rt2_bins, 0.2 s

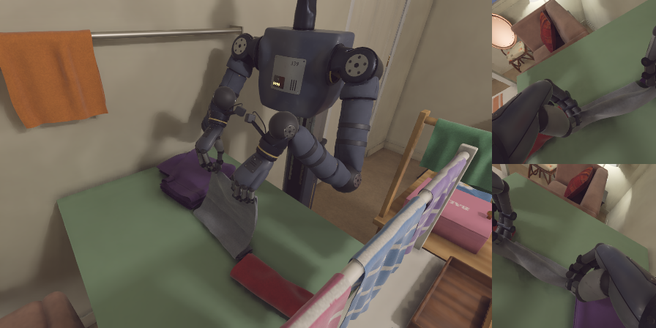R 432 -32 992, -12 23 -97, 98 -15 -16, 0, tips 17 40 123, 22 56 125, 3 55 125, -12 50 121, -28 52 109. L 468 117 992, -19 -18 -97, -98 15 16, 0, tips 15 -42 123, 20 -57 125, 4 -56 125, -13 -51 122, -28 -53 109. Base. Camera 905 490 1441, -65 -55 -53, -66 75 3

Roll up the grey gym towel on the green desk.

0 109 131 110 129 142 128 255 128 128 128 128 128 128 128 128 128 128 128 128 128 128 128 110 131 110 130 141 128 255 128 127 128 128 128 128 128 129 128 128 128 128 128 128 128 128 128 128
